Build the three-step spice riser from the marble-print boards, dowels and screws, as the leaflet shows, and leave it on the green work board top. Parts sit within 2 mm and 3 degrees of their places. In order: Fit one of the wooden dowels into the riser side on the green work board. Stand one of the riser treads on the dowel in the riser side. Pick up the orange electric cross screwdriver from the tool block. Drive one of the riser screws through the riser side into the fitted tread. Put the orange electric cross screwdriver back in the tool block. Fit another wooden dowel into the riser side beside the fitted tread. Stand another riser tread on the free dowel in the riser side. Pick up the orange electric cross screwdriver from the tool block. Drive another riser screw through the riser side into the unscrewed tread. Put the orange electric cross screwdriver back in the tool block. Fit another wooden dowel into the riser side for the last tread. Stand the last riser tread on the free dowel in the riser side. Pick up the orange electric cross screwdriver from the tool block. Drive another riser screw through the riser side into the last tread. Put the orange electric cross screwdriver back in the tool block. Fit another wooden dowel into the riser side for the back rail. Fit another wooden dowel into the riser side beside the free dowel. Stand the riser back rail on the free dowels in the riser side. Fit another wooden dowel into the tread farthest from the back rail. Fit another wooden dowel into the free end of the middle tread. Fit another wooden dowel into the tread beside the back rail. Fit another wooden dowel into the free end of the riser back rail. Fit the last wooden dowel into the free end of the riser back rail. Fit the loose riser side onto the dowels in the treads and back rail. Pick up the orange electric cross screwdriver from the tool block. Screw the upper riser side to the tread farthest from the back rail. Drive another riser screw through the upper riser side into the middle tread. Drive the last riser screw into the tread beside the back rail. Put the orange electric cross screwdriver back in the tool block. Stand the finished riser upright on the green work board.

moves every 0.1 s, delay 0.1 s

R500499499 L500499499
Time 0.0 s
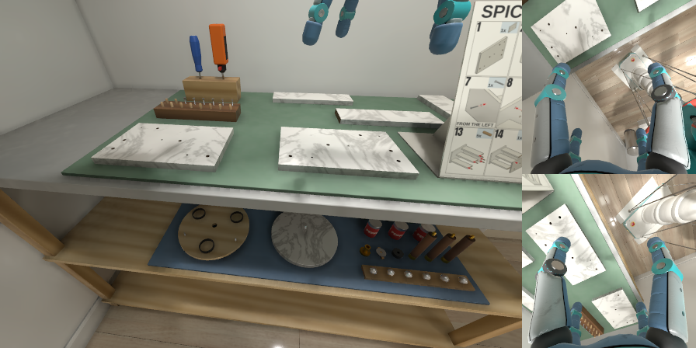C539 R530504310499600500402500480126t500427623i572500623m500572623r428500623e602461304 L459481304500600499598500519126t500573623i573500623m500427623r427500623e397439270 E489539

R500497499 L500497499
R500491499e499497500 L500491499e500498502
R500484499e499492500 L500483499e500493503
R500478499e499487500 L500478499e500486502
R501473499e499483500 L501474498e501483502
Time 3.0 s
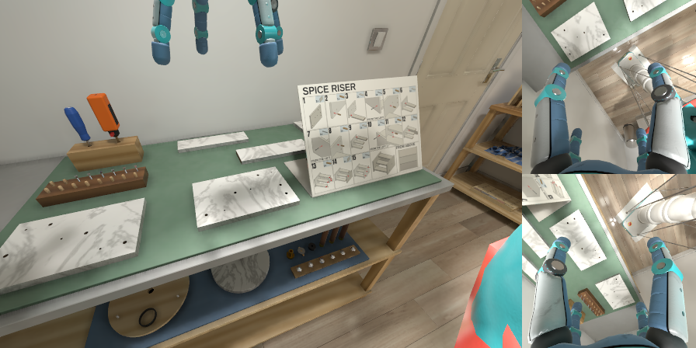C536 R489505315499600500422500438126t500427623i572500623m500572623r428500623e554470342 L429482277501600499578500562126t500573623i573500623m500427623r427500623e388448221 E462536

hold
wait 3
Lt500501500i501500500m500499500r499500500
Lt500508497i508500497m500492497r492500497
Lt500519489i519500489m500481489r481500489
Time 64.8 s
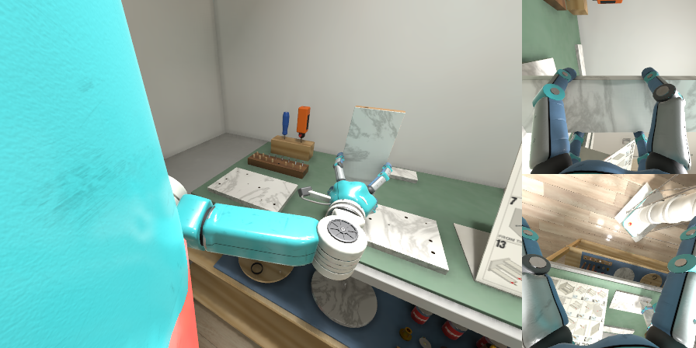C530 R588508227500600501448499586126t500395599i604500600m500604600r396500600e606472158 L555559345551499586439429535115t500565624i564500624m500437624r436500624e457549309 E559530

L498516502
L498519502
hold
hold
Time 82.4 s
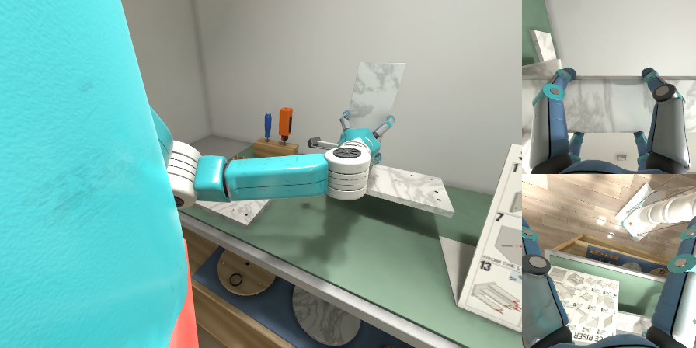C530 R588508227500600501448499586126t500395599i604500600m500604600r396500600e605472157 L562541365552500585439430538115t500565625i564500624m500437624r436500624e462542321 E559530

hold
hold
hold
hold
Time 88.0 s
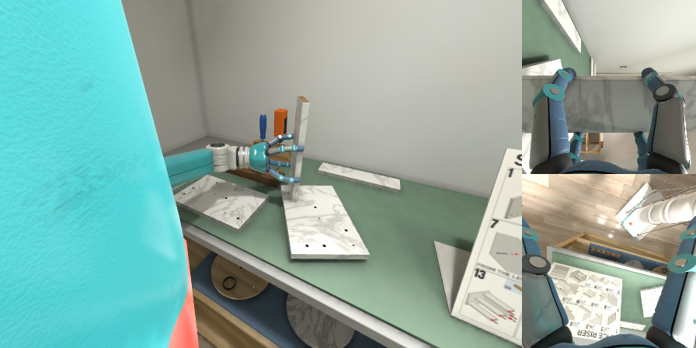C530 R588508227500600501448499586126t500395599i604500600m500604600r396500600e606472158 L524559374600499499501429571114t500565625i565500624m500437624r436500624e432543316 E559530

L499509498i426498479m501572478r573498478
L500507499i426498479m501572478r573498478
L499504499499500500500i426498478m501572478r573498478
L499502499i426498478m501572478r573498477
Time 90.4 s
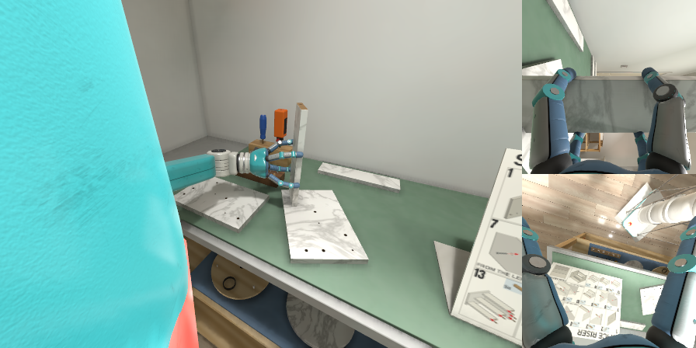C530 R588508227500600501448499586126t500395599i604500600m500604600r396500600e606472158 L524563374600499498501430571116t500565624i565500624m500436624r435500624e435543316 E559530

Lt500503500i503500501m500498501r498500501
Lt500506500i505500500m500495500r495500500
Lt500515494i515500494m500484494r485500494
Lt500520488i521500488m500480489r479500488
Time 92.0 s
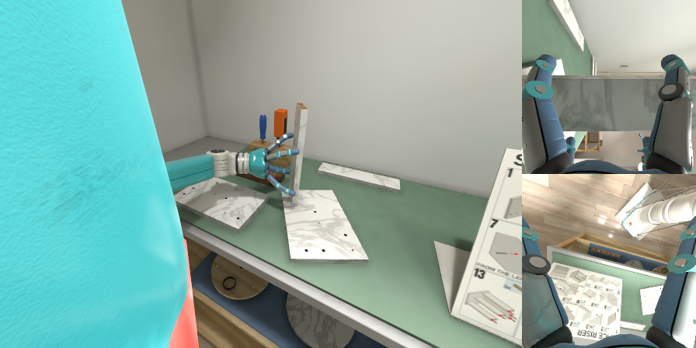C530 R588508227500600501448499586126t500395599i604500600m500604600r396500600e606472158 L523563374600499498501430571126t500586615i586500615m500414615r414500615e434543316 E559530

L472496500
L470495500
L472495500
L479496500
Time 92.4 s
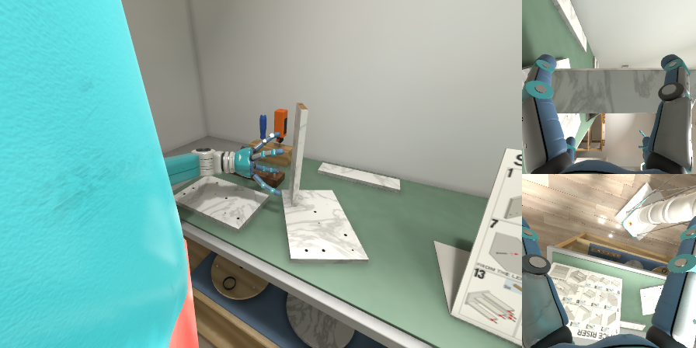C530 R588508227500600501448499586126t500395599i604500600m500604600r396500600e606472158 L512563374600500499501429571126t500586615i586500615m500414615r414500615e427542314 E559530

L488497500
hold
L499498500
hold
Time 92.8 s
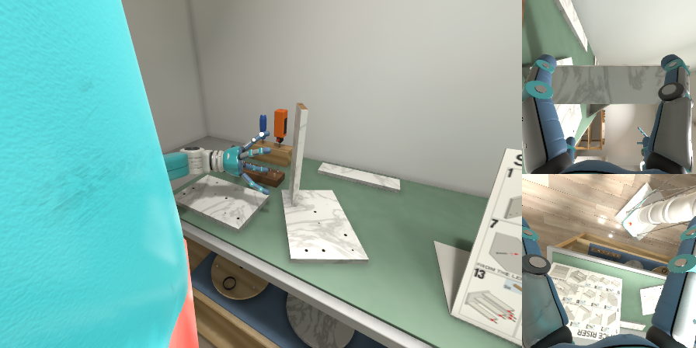C530 R588508227500600501448499586126t500395599i604500600m500604600r396500600e606472158 L506562374600500498501429571126t500586615i586500615m500414615r414500615e423541313 E559530

hold
B500500501
B500500505
B499500511
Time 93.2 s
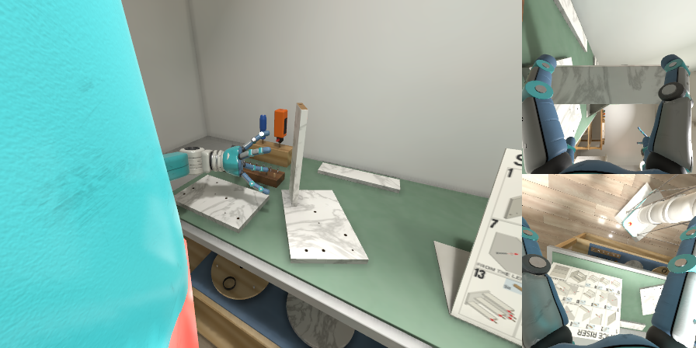C530 R588508227500600501448499586126t500395599i604500600m500604600r396500600e606472158 L506562375600500498501429571126t500586615i586500615m500414615r414500615e423541313 E559530

B498500520
L497499499 B498500528
B498501534
R500499501 B497502539
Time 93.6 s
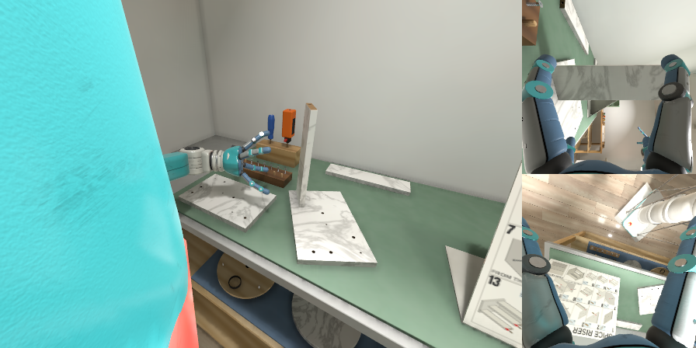C530 R588508227500600501448499586126t500395599i604500600m500604600r396500600e606472158 L506562375600500498501429571126t500586615i586500615m500414615r414500615e423541313 E559530

B496503545
B496504551
B496505558
L499499500 B495507564
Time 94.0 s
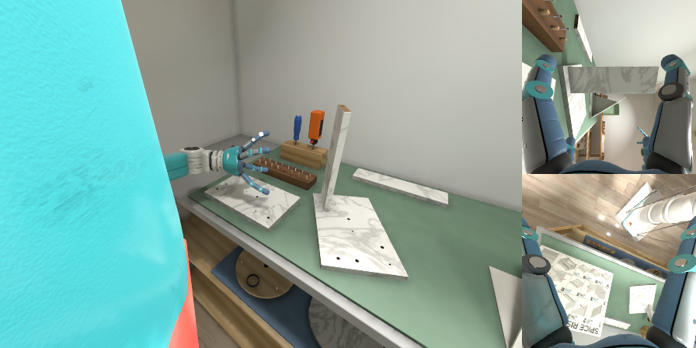C530 R588508227500600501448499586126t500395599i604500600m500604600r396500600e606472158 L506562375600500498501429571126t500586615i586500615m500414615r414500615e423541313 E559530

R500499501 B494508569
L499499500 B494509574
R499499500 B493511578
B492512582
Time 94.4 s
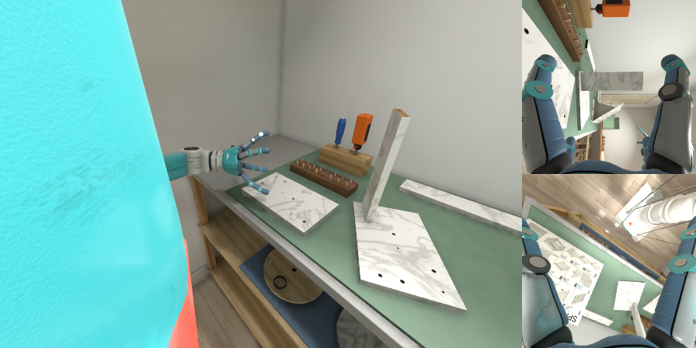C530 R588508227500600501448499586126t500395599i604500600m500604600r396500600e606472159 L506562375600500498501429570126t500586615i586500615m500414615r414500615e423541313 E559530

B491514586
L499499500 B491516589
R500499500 B491519591
R500499501 L499499500 B492520595
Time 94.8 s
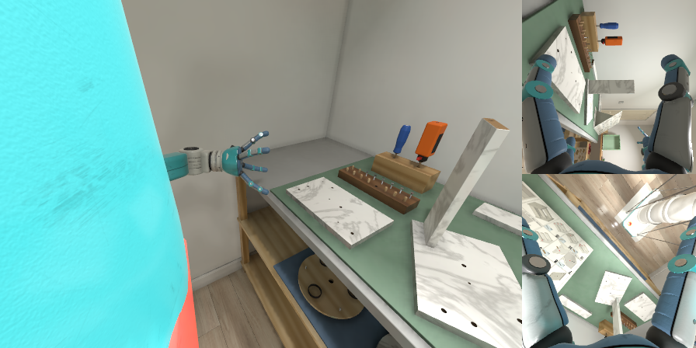C530 R588508227500600501448499586126t500395599i604500600m500604600r396500600e606472159 L506562375600500498501429570126t500586615i586500615m500414615r414500615e423541313 E559530

B492522597
B493524598
L500498500 B494527599
B495529599
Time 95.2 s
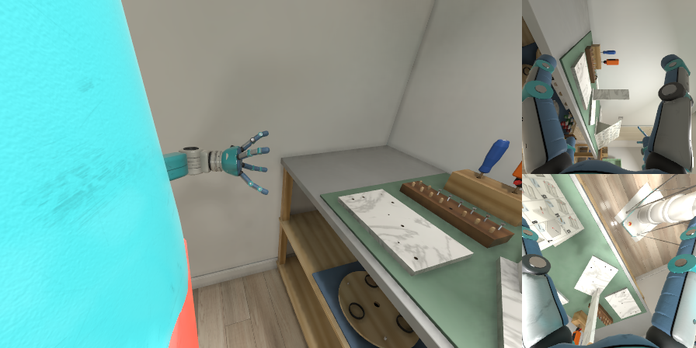C530 R588508227500600501448499586126t500395599i604500600m500604600r396500600e606472159 L505562375600500498501429570126t500586615i586500615m500414615r414500615e423541313 E559530

R500499501 B496530598
B498532601
B499534594
B500536579
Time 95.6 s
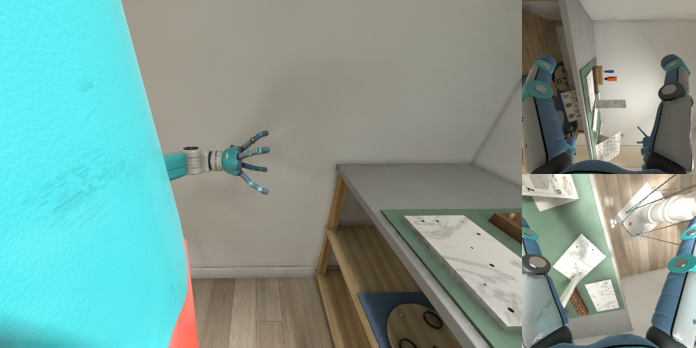C530 R587508227500600501448499586126t500395599i604500600m500604600r396500600e606472159 L505562375600500498501429570126t500586615i586500615m500414615r414500615e423541313 E559530

B500537570
L500499499 B499539563
B499541552
R500499499 B498542557
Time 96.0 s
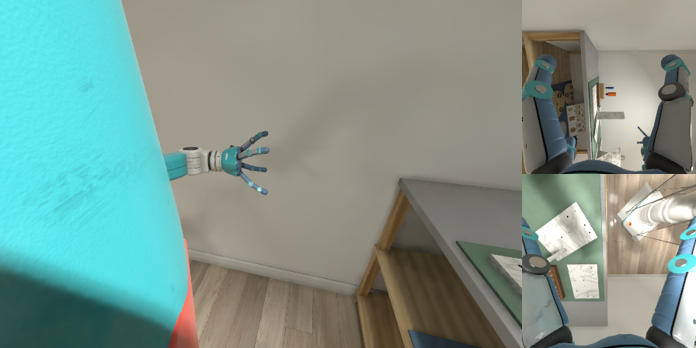C530 R587508227500600501448499586126t500395599i604500600m500604600r396500600e606472159 L505562375600500498501429571126t500586615i586500614m500414615r414500615e423541313 E559530

B498543557
B498545545
L501499500 B498546538
B498547533
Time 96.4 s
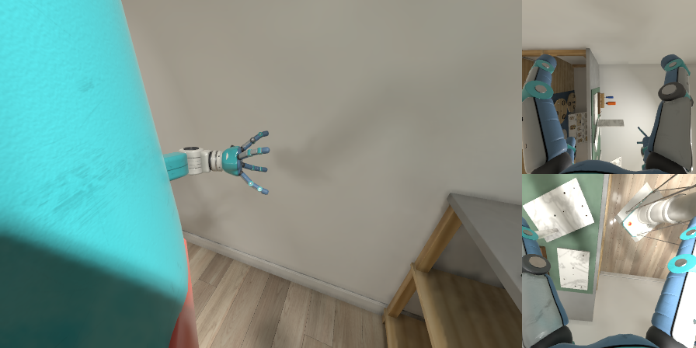C530 R587508227500600501448499586126t500395599i604500600m500604600r396500600e606472159 L505562375600500498501429571126t500586615i586500614m500414615r414500615e423541313 E559530

B498548528
L501499500 B499549520
B499550513
B499551502
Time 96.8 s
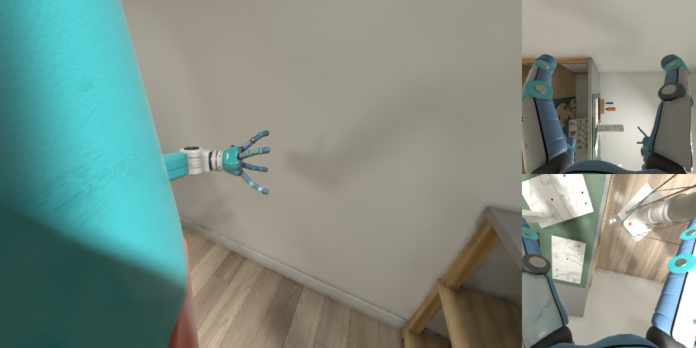C530 R587508227500600501448499586126t500395599i604500600m500604600r396500600e606472159 L506562375600500498501429570126t500586615i586500614m500414615r414500615e423541313 E559530

R500499498 B501552497
R499498498 B508552503
B520552503
B532551506
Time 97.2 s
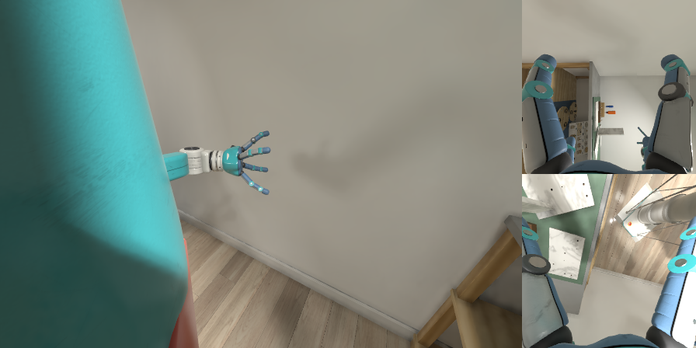C530 R588508227500600501449499586126t500395599i604500600m500604600r396500600e607472159 L506561375600500498501429570126t500586615i586500614m500414615r414500615e424541314 E559530

B543550512
B551549517
B558550523
B562550527
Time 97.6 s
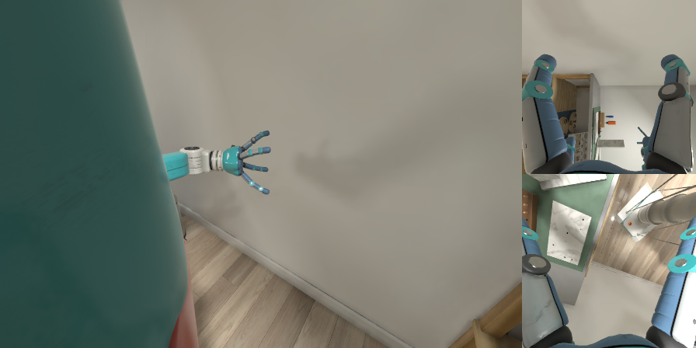C530 R588508227500600501448499586126t500395599i604500600m500604600r396500600e606472159 L506562375600500498501429570126t500586615i586500614m500414615r414500615e423541313 E559530

B564550530
B563549529
B560550524
B553550518
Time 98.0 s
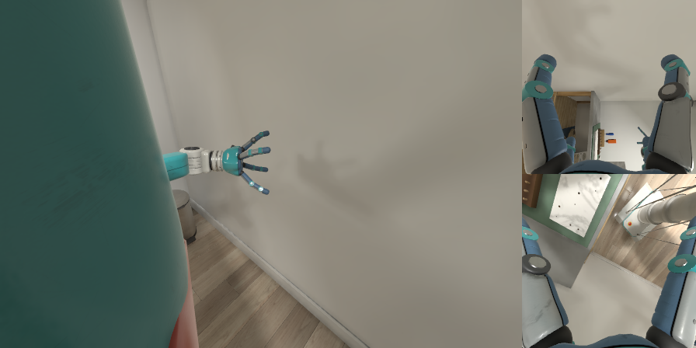C530 R587508227500600501448499586126t500395599i604500600m500604600r396500600e606472159 L506562375600500498501429571126t500586615i586500614m500414615r414500615e423541313 E559530

B545551512
B535551504
B523552495
L497497498 B509553486
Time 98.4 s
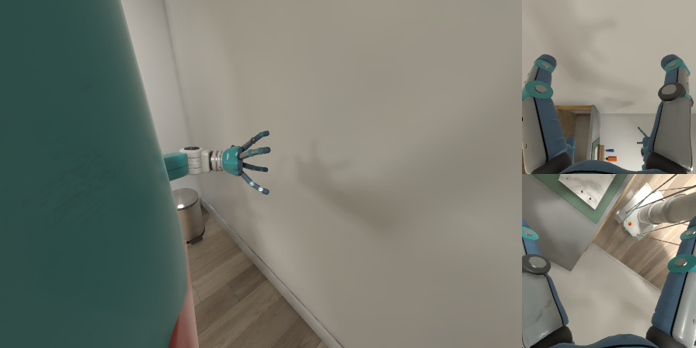C530 R587508227500600501448499586126t500395599i604500600m500604600r396500600e605472158 L506562375600501498502429571126t500586615i586500614m500414615r414500615e422541312 E559530

L497497498
hold
hold
R501500501
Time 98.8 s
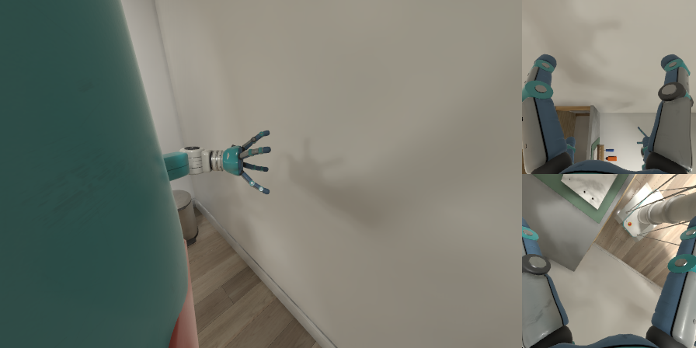C530 R587508227500600501448499586126t500395599i604500600m500604600r396500600e606472159 L506561375600500498501429570126t500586615i586500614m500414615r414500615e424541313 E559530

hold
hold
hold
hold
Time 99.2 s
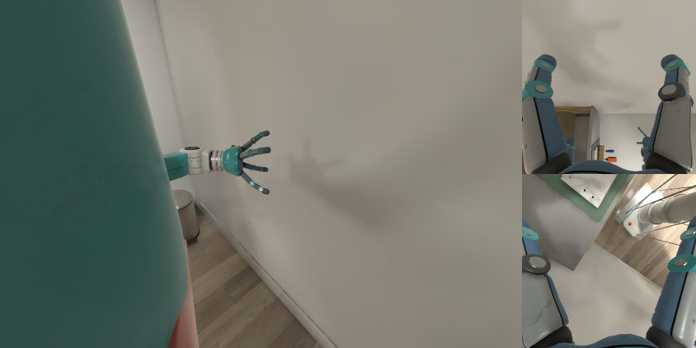C530 R587508227500600501448499586126t500395599i604500600m500604600r396500600e606472158 L506562375600500498501429571126t500586615i586500614m500414615r414500615e423541313 E559530

hold
L500499500 B500500500 E499500
E491500
E472500
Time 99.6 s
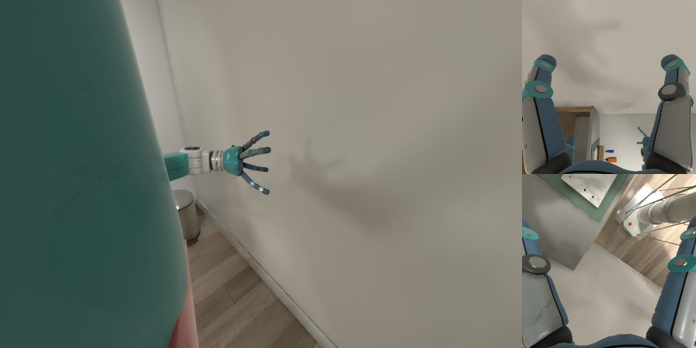C530 R588508227500600501448499586126t500395599i604500600m500604600r396500600e606472159 L506562375600500499501429571126t500586615i586500614m500414615r414500615e423541313 E559530

R499499502 L495500499 E447500
E419500
R497498499 L497498499 E392500
L502499501 E370500
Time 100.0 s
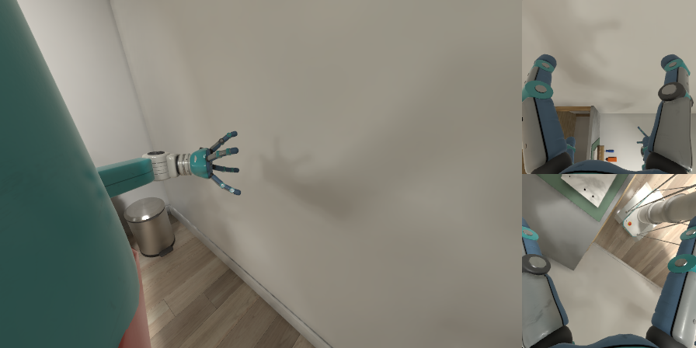C530 R586508244500600501433499574126t500395599i604500600m500604600r396500600e617472180 L477562373599500517488429570126t500586615i586500614m500414615r414500615e408541297 E548530

E351500
R500499499 L500499500 E337500
R500498497 L500498499 E329500
E327500
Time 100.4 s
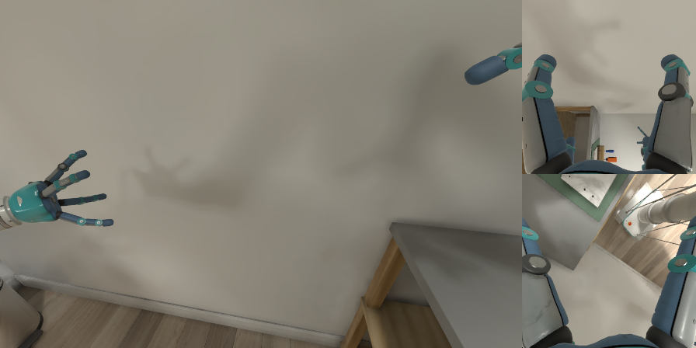C530 R561508290500600500403499523126t500395599i604500600m500604600r396500600e623472255 L398562334571500570451429550126t500586615i586500614m500414615r414500615e385541232 E513530

L501499501 E331500
R500499500 E342500
E357500
E378500
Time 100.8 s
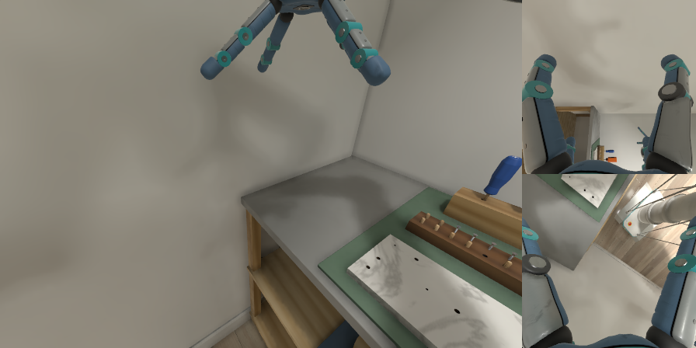C530 R504508314499600500412499452126t500395599i604500600m500604600r396500600e573472330 L353562239505500600430429504126t500586615i586500614m500414615r414500615e411541153 E471530

E403500
E432500
hold
hold
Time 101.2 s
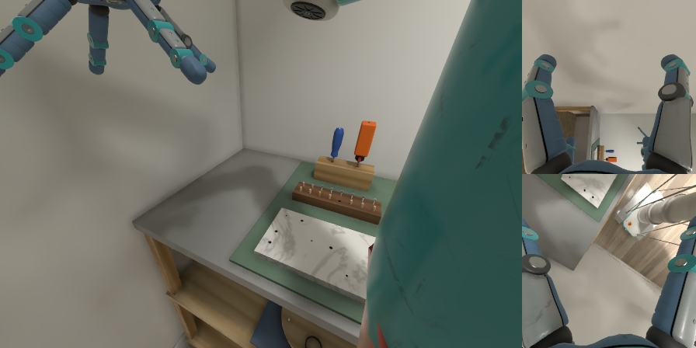C530 R464508307499600500443499418126t500395599i604500600m500604600r396500600e519472352 L363562171460500592435429472126t500586615i586500614m500414615r414500615e454541122 E445530

hold
hold
hold
hold
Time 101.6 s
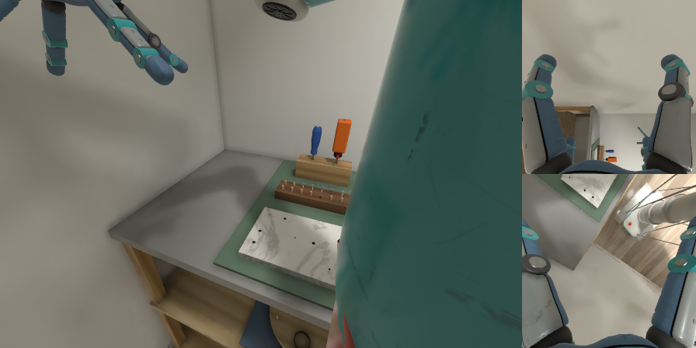C530 R459508304499600500448499414126t500395599i604500600m500604600r396500600e511472353 L367562163455500589437429468126t500586615i586500614m500414615r414500615e460541119 E441530

hold
R504500506500505500500t500503503i495500505m500495505r505500505e507495504
R508502514500510500500t500511509i488500510m500488510r512500510e519488508
R515504526500519500500i489500509m500489509r511500509e531490512
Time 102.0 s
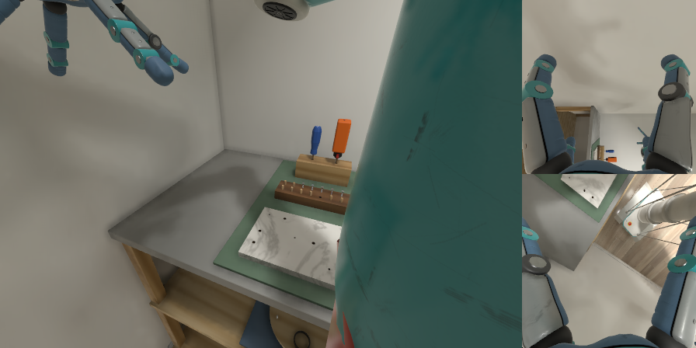C530 R460508305499600500446499416126t500396600i603500601m500603601r397500601e512472354 L367562163455500589437429468126t500586615i586500614m500414615r414500615e461541119 E441530

R522506537500527500500i495500504m500495504r505500504
R528508544500533500500t500498496i500500499m500500499r500500499
R532510547500536500500t500498496i503500497m500503497r497500497
R534509547500537500500t500505503i515500486m500515486r485500486
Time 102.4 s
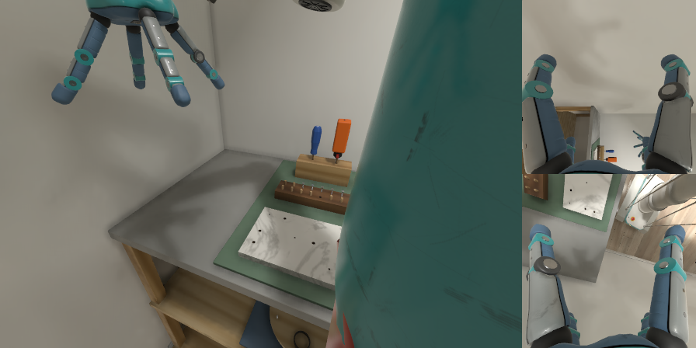C530 R468511320499600500419499441126t500407611i590500614m500590614r410500614e529469359 L367562163455500589437429468126t500586615i586500614m500414615r414500615e460541119 E441530

R534509546500537500500t500509507
R535509544500537500500t500512509
R535509544500537500500t500514509
R536509544500536500500t500513507
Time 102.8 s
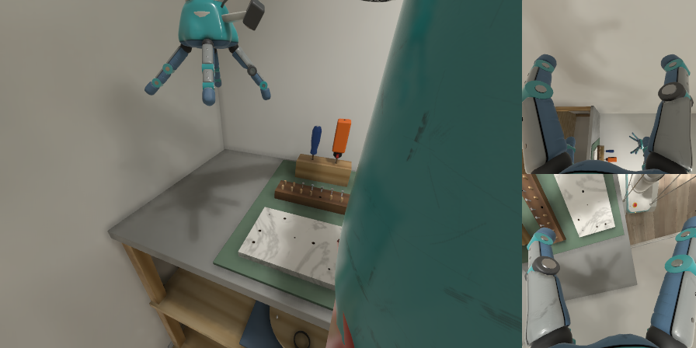C530 R483516340499600500400499494126t500415616i602500603m500602603r398500603e554465359 L367562163455500589437429468126t500586615i586500614m500414615r414500615e460541119 E441530

R537509543501535499500t500511504
R539508542501535499500t500509502
R540508541500534500500
R541508542500533500500t500502500
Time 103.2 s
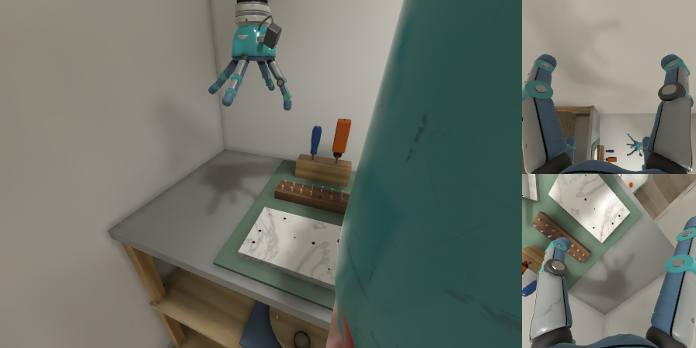C530 R499520359500600500411500546126t500430623i602500602m500602602r398500602e571458354 L367562163455500589437429468126t500586615i586500614m500414615r414500615e460541119 E441530

R542508541500533500500t500499500
R543507539501532500500t500498500
R545507538501531500500
R546507535500529500500t500496499i502500498m500502498r498500498
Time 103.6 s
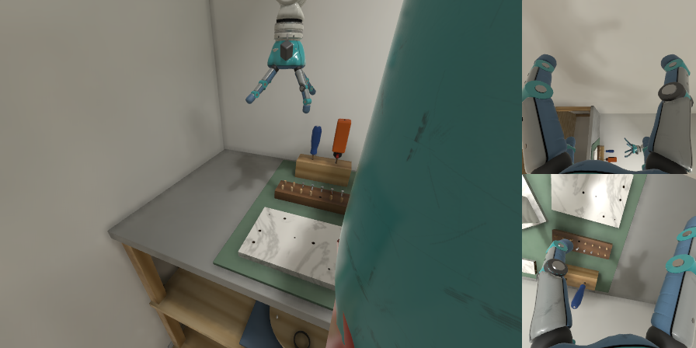C530 R517524377500600500444500583126t500431623i603500602m500603602r397500602e581450347 L367562163455500589437429468126t500586615i586500614m500414615r414500615e460541119 E441530

R547507532500527500500t500500499i492500508m500492508r508500508
R548506532500527500500t500492497i499500501m500499501r501500501
R549506531500527500500t500501501i490500508m500490508r510500508
R549506529501526500500t500502501i489500507m500489507r511500507
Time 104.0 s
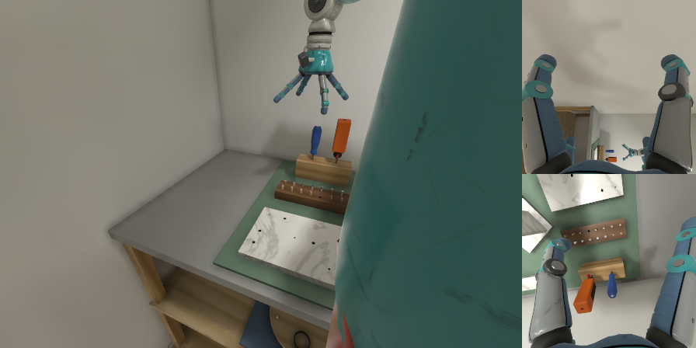C530 R538528392500600500484500599126t500428622i599500606m500599606r401500606e584446343 L367562163455500589437429468126t500586615i586500614m500414615r414500615e460541119 E441530

R550506528501525499500i488500508m500488508r512500508
R548505524500524500500t500503500i488500508m500488508r512500508
R543505519500521500500t500501500i488500508m500488508r512500508
R533503514500515500500i488500508m500488508r512500508
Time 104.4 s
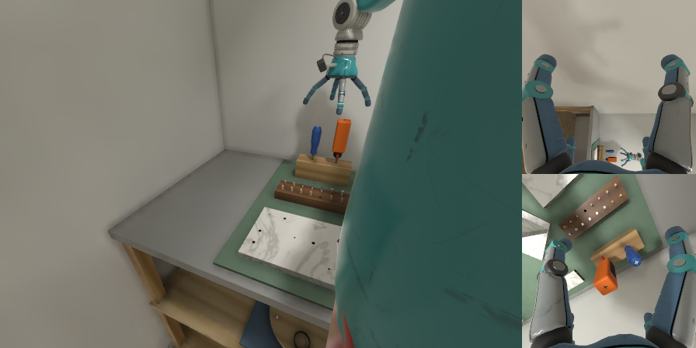C530 R559531404500600500522500598126t500430623i587500614m500587614r413500614e585446343 L367562163455500589437429468126t500586615i586500614m500414615r414500615e460541119 E441530

R521502508500509500500i489500507m500489507r511500507
R510500503501504500500i489500505m500489505r511500505
Rt500501500i489500503m500488503r512500503
R500499500500500499500t500502500i489500501m500489501r511500501
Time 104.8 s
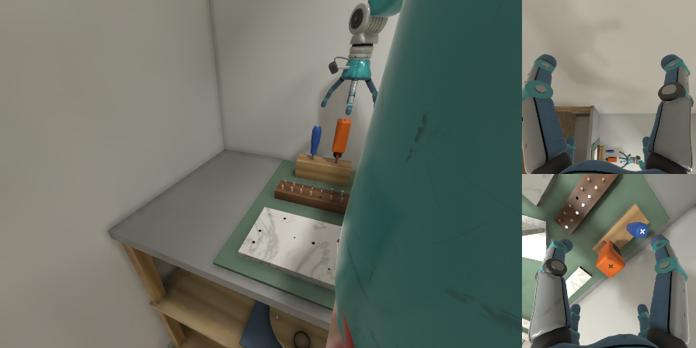C530 R569532408500600500538500593126t500431623i574500622m500574622r426500622e585447344 L367562163455500589437429468126t500586615i586500614m500414615r414500615e460541119 E441530

Rt500503500i488500500m500488500r512500500
Rt500505500i489500500m500489500r511500500
Rt500510500i489500500m500489500r511500500
Rt500510500i488500500m500488500r512500500
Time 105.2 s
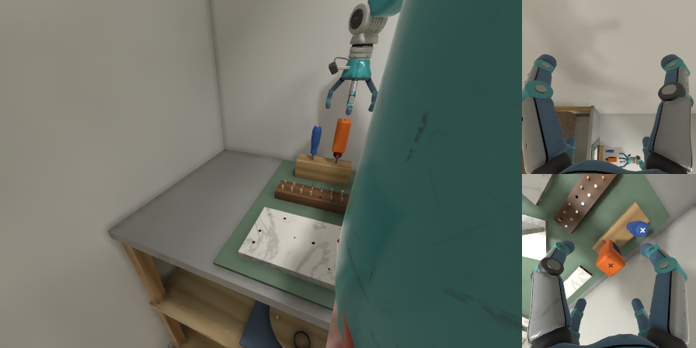C530 R569532408501600500538500593112t500434623i560500623m500560623r440500623e585448344 L367562163455500589437429468126t500586615i586500614m500414615r414500615e460541119 E441530

Rt500509500i489500500m500489500r511500500
Rt500508500i488500500m500489500r511500500
Rt500508500i489500500m500490500r510500500
Rt500508500i495500500m500495500r505500500
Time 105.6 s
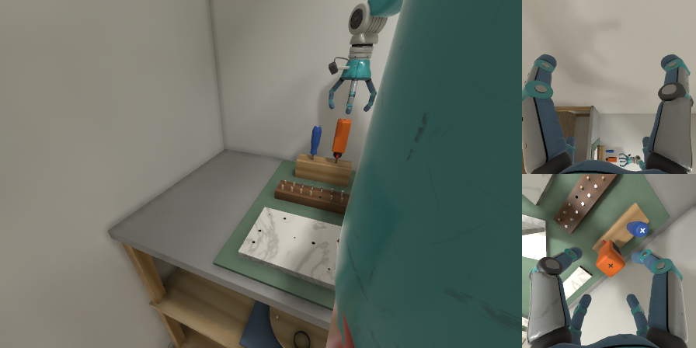C530 R569532408500600500538500593088t500446623i547500623m500547623r453500623e585448344 L367562163455500589437429468126t500586615i586500614m500414615r414500615e460541119 E441530

R500498499t500509500i496500500m500495500r505500500
Rt500509500
Rt500509499i482500496m500482496r518500496
Rt500526492i460500483m500460483r540500483
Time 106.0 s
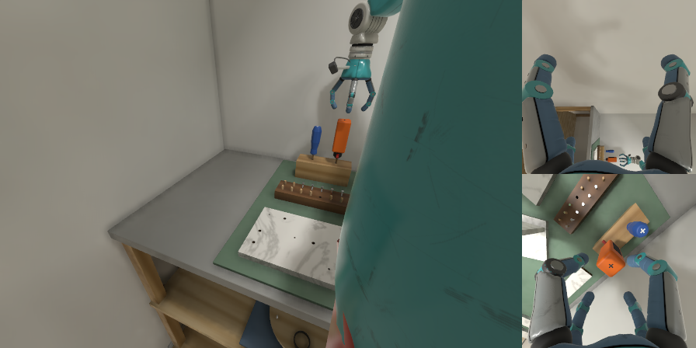C530 R569532408500600500538500593071t500456623i541500623m500541623r459500623e585447344 L367562163455500589437429468126t500586615i586500614m500414615r414500615e460541119 E441530

Rt500505499i494500499m500494499r506500499
R500500500t500496501i514500503m500514503r486500503
R500503501
R500509501t500493502
